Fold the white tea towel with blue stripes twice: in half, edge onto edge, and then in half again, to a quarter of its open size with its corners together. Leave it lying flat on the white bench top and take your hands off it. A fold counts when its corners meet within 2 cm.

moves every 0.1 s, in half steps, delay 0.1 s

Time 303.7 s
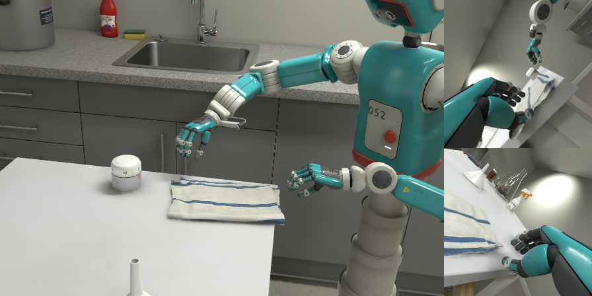C526 R489617489479588458432456442019t510516582i514545583m502545582r492545580l482547572e534595563 L544624463431572509572569491018t510483582i514455583m503455583r492455580l482453572e632620445

hold
hold
R522500494503508495500t500496500i500504500m500504501r500504500l500504500 L502500492501500503500t500506500i500494500m500494500r500494500l500495500
R545500487508516491500 L502500480501502503500l500494500
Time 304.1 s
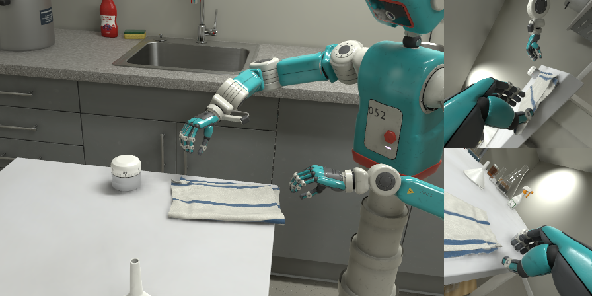C526 R490617490479589459431457442019t510516582i514545583m502545582r492545580l482547572e534595563 L544624462431572509572569491018t510483582i514455583m503455583r492455580l482453572e632620445

R560500482511522490500t500497500m500503500 L503500472500502504500
R565500480510528492500 L499500469501502505500
R567500481509532493500 L495502469501504505500
R567502481506532494500 L492502470501504505500
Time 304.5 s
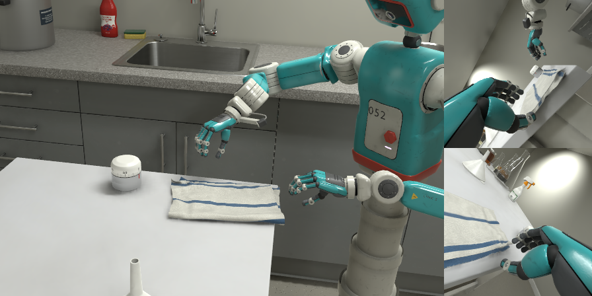C526 R501617486480593468420466451026t510513582i514549583m502549583r492549580l482550572e534598559 L543624457429570510569571490030t510489582i514449583m502449583r492449580l482447572e632616441

R567506481504532498500e492512447 L492502470501504505500
R568512482503534499500e479474441 L491502472501504505500
R564520487503536502500e474452434 L489502472500504507500
R557526490504536505500e484464425 L485502475
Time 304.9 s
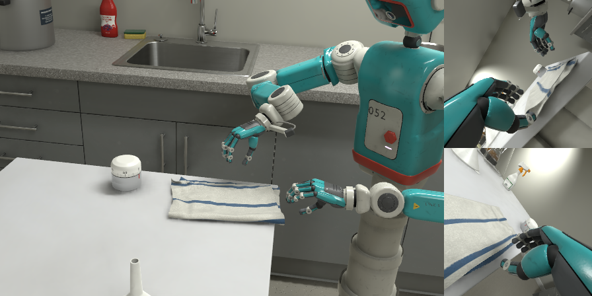C526 R516619482474594478409469473026t510513582i514549583m502549583r492549580l482550572e530596545 L540625450427567514566575488030t510489582i514449583m502449583r492449580l482447572e630609436

R548526494504532505500e498490429 L486502480500502504500
R537522496502524504500e505502445 L492502486500502504500
R522512499501514503500e504504470 L497500494501502503500
Re502498485
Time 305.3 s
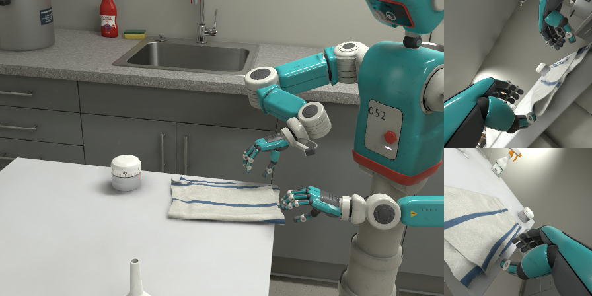C526 R525624480467593486406466492026t510513582i514549583m502549583r492549580l482550572e530595534 L538626445425564515563577487030t510489582i514449583m502449583r492449580l482447572e627607434

hold
hold
hold
hold
R501500503 L501498505
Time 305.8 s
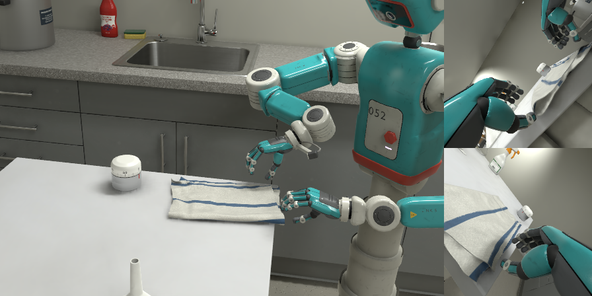C526 R525625480467593486406466493026t510513582i514549583m502549583r492549580l482550572e530595533 L538626445425564515563577488030t510489582i514449583m502449583r492449580l482447572e626606433

R500500504 L500498507
hold
hold
hold
R503506502 L496504511
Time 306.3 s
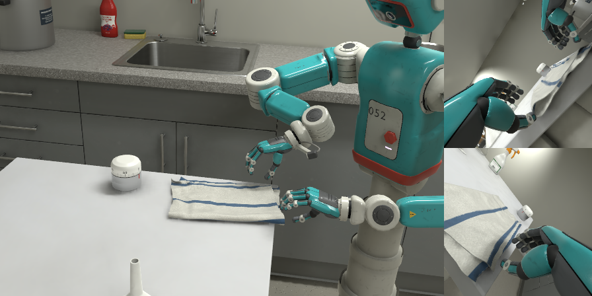C526 R525625480467593486406466493026t510513582i514549583m502549583r492549580l482550572e530595534 L537626445425564515563577488030t510489582i514449583m502449583r492449580l482447572e626607434

R504514500 L490508517
R504516500 L487506518
R503512502e500498496 L485502514
R503510502e499490495 L485498510
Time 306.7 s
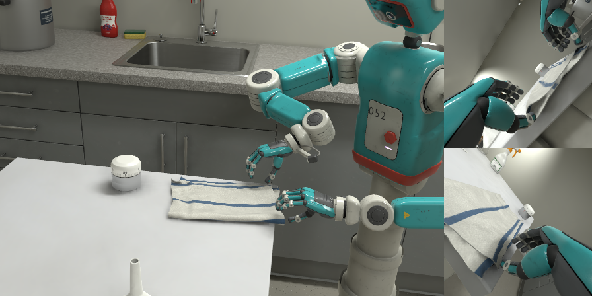C526 R525627480467593486406466493026t510513582i514549583m502549583r492549580l482550572e530596533 L535627448425564515563577488030t510489582i514449583m502449583r492449580l482447572e624609435

R502506501e499490495 L484496507
R502504501e499492495 L484496504
Re498492496 L485496505
R501502503 L491496504
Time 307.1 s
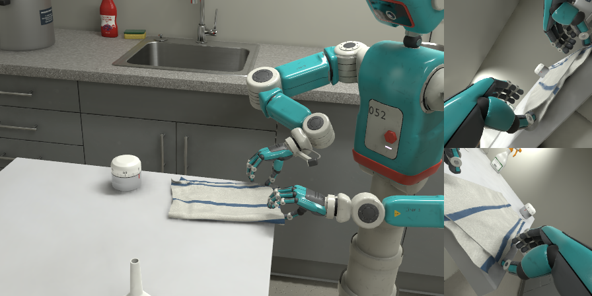C526 R526629480467593486406466493025t510514582i514549583m502549583r492549580l482550572e530594532 L532627449425564515563577488030t510489582i514449583m502449583r492449580l482447572e621609436

hold
Rt500498500
hold
Rt499497500
R503500502
R509500501t499497501e499490490 L502496501
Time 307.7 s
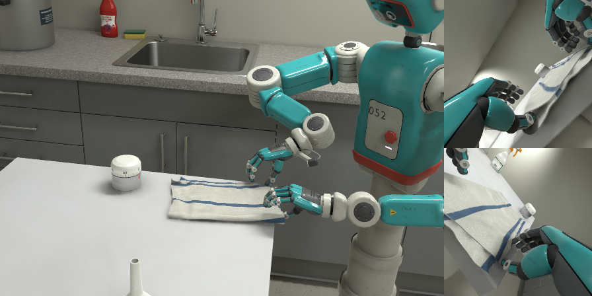C526 R526629480467593486406466493025t510514582i514549583m502549583r492549580l482550572e530593532 L530626449425564515563577488030t510489582i514449583m502449583r492449580l482447572e619609436

R512500500t499496501
R513500501 L502496501
R513500501e500492488 L502496501
R514500499t500494501e501492487 L502496501
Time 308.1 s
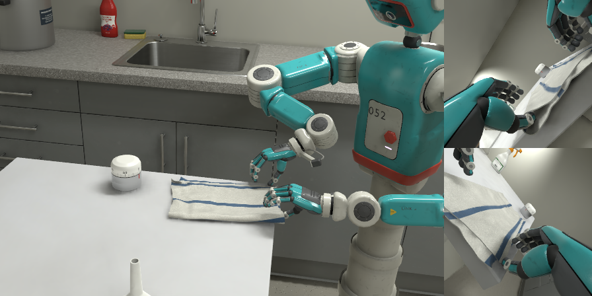C526 R528629480467593486406466493024t510515582i514549583m502549583r492549580l482550572e530592530 L530626448425564515563577488030t510489582i514449583m502449583r492449580l482447572e619609436

R514500499e501492487 L502496501
R512500500e502494489 L502498501
Rt500494500e501496494
R503502502
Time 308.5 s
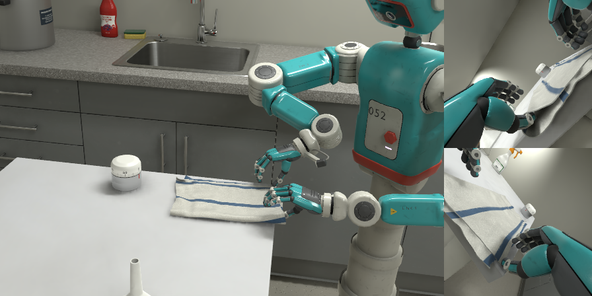C526 R530629479467593486406466493025t510514582i514549583m502549583r492549580l482550572e530590528 L530626448425564515563577488030t510489582i514449583m502449583r492449580l482447572e619609435

Rt500494500
hold
R502500501t500493501 L503498502
R502494501 L511498502
R501488503e497484498 L519498500
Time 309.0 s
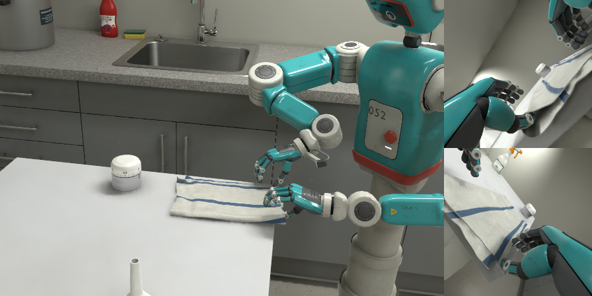C526 R530628479467593486406466493028t510512582i514549583m502549583r492549580l482550572e530590527 L531626448425564515563577488030t510489582i514449583m502449583r492449580l482447572e620608435

R496480502502496501500e495474501 L525498501498500499500
R488476505502494501500t500502500e494472510 L526496504
R467480508500486500500t500504499e489458531 L524494507498500496500
R446484510499476502500t500505499e488454548 L518490508499500495500
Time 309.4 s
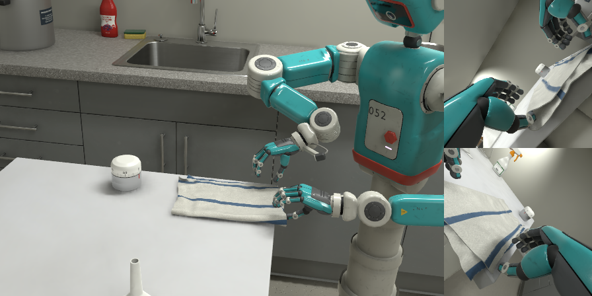C526 R527624480468593485407466487029t510510583i514549583m502549583r492549580l482550572e528583530 L536625448426565515564576487030t510489582i514449583m502449583r492449580l482447572e625608435

R434488510499472502500 L513490510498500492500
R431492510499470502500 L510488511498500492500
R434496510501468503500 L507486516499500490500
R439498506500466504500 L503486523498498487500
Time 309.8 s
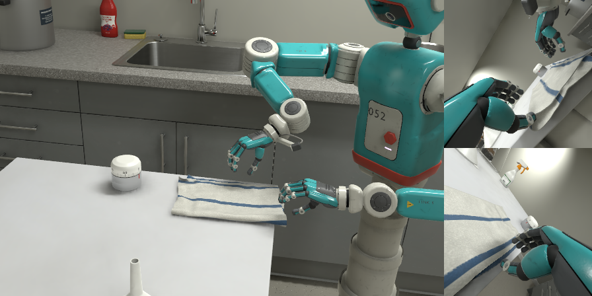C526 R514623481470593479411465470026t510513582i514549583m502549583r492549580l482550572e527578541 L537623449429569514568572486030t510489582i514449583m502449583r492449580l482447572e626607434

R446500501497466505500 L496484535498498485500
R449500500497466505500e507538544 L487482546496498484500
R448500502496468507500e509550540 L480482553496496484500
R448500506498472508500e507528520 L474486559497496482500
